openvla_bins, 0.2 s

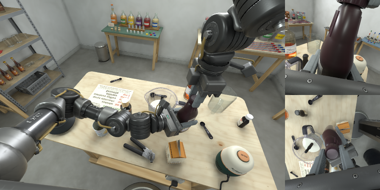R 170 13 405, 0 66 75, 0 75 -66, 32. L 188 84 494, 95 -10 31, 29 72 -63, 52. Base. Head 5 49. Camera 694, 0 -66 -75

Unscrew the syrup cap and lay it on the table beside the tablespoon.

128 127 128 128 78 71 57 128 128 128 127 128 128 110 128 128 128 128 128
